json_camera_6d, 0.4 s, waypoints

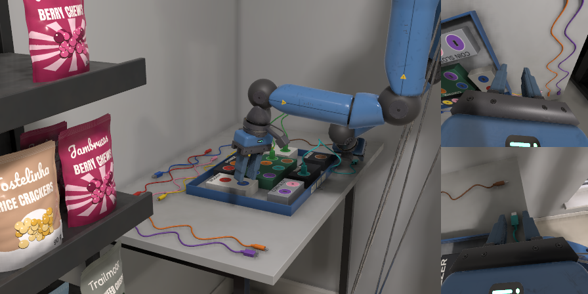R 444 27 1860, 39 32 87, 88 14 -45, 35. L 65 73 1469, -18 91 38, -78 10 -61, 33. Base. Camera 1468, -1 -95 -33
{"right": {"position": [0.444, 0.027, 1.860], "rotation": [0.268, -0.938, 0.222, 0.881, 0.145, -0.450], "gripper": 0.035}, "left": {"position": [0.065, 0.073, 1.469], "rotation": [0.597, 0.407, -0.691, -0.782, 0.104, -0.614], "gripper": 0.033}, "base": [0.000, 0.000, 0.000]}

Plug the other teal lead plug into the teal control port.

{"right": {"position": [0.445, 0.039, 1.866], "rotation": [0.269, -0.937, 0.223, 0.880, 0.146, -0.452], "gripper": 0.035}, "left": {"position": [0.065, 0.073, 1.469], "rotation": [0.597, 0.407, -0.691, -0.782, 0.104, -0.614], "gripper": 0.033}, "base": [0.000, 0.000, 0.000]}
